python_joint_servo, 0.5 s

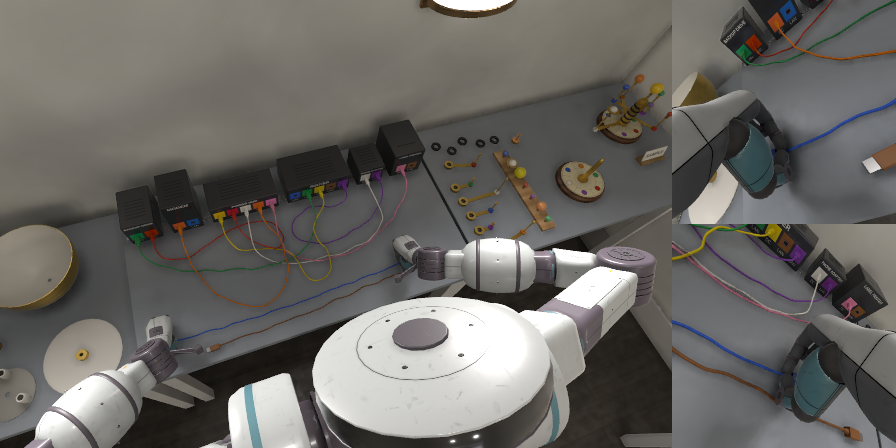R joints 46 73 -73 129 13 -63 76, 454 -323 0, -7 -10 -99, 100 -4 -6, 0, tips 24 47 133, 27 68 135, 9 54 87. L joints 22 85 -51 126 13 -50 78, 430 440 0, -8 10 -99, -99 -11 6, 0, tips 24 -47 132, 28 -68 135, 9 -54 85. Torso joints 520. Base. Camera 52 148 1269, 42 -21 -88, -33 -94 7
right.servo_j([0.810, 1.279, -1.278, 2.259, 0.225, -1.100, 1.329])
right.gripper.move(0.000)
right.move_thumb(0.024, 0.047, 0.133)
right.move_index(0.027, 0.068, 0.135)
right.move_middle(0.009, 0.054, 0.087)
left.servo_j([0.385, 1.476, -0.890, 2.201, 0.235, -0.872, 1.359])
left.gripper.move(0.000)
left.move_thumb(0.024, -0.047, 0.132)
left.move_index(0.028, -0.068, 0.135)
left.move_middle(0.009, -0.054, 0.085)
torso.move(0.520)
base.move(0.000, 0.000, 0.000)

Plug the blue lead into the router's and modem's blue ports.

right.servo_j([0.895, 1.257, -1.247, 2.276, 0.352, -1.071, 1.134])
right.move_thumb(0.024, 0.050, 0.131)
right.move_index(0.027, 0.065, 0.134)
left.servo_j([0.459, 1.492, -0.847, 2.209, 0.397, -0.798, 1.105])
left.move_thumb(0.025, -0.050, 0.132)
left.move_index(0.029, -0.064, 0.134)
left.move_middle(0.009, -0.055, 0.086)
